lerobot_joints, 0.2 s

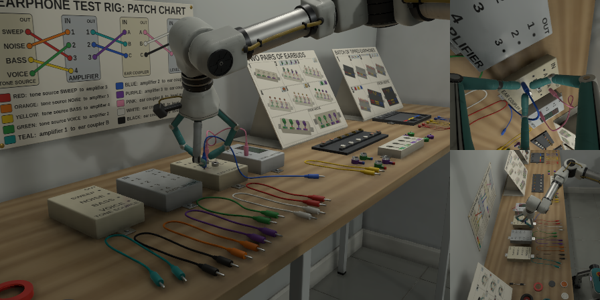R joints 106 30 -111 96 77 -84 123, 706 -195 38, 21 -31 -93, 52 -77 38, 20, tips 0 -16 167, 14 8 167, -14 8 168. Torso joints 260. Base. Camera 68 509 318, 62 -75 -25, -77 -64 0
{"j1.pos": 106.1, "j2.pos": 30.2, "j3.pos": -111.4, "j4.pos": 96.1, "j5.pos": 76.9, "j6.pos": -84.4, "j7.pos": 123.2, "grip.pos": 12, "thumb_x.pos": 0.0, "thumb_y.pos": -16.4, "thumb_z.pos": 167.3, "index_x.pos": 14.5, "index_y.pos": 8.2, "index_z.pos": 167.5, "middle_x.pos": -14.3, "middle_y.pos": 8.2, "middle_z.pos": 167.6, "t1.pos": 259.5, "forward.pos": 0.0, "left.pos": 0.0, "turn_left.pos": 0.0}

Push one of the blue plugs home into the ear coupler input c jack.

{"j1.pos": 106.1, "j2.pos": 30.2, "j3.pos": -111.4, "j4.pos": 96.1, "j5.pos": 76.9, "j6.pos": -84.4, "j7.pos": 123.2, "grip.pos": 8, "thumb_x.pos": 0.0, "thumb_y.pos": -12.4, "thumb_z.pos": 167.3, "index_x.pos": 11.5, "index_y.pos": 6.7, "index_z.pos": 167.5, "middle_x.pos": -10.8, "middle_y.pos": 6.2, "middle_z.pos": 167.6, "t1.pos": 259.5, "forward.pos": -0.1, "left.pos": 0.0, "turn_left.pos": 0.0}
